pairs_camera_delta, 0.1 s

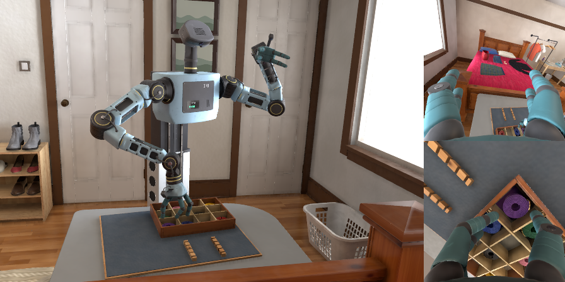R -132 296 1495, 12 98 16, -89 4 45, 51, tips 18 0 127, 19 67 130, -19 92 115, -19 -28 131. L 260 -360 1608, 12 36 -92, -96 -21 -20, 112, tips 19 66 131, 19 -66 131, -19 -66 131, -19 66 131. Base. Camera 739, 4 -97 -24

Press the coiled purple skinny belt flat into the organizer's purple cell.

R: position x=+0 y=+1 z=+0 rotation rx=+0.0 ry=+0.0 rz=+0.1 thumb thumb_x=+0 thumb_y=+0 thumb_z=+0 index index_x=+0 index_y=+0 index_z=+0 middle middle_x=+0 middle_y=+0 middle_z=+1 ring ring_x=+0 ring_y=+0 ring_z=+0 | L: position x=+0 y=+0 z=+0 rotation rx=-0.1 ry=+0.0 rz=+0.0 | base forward=+0 left=+0 turn_left=+0.0
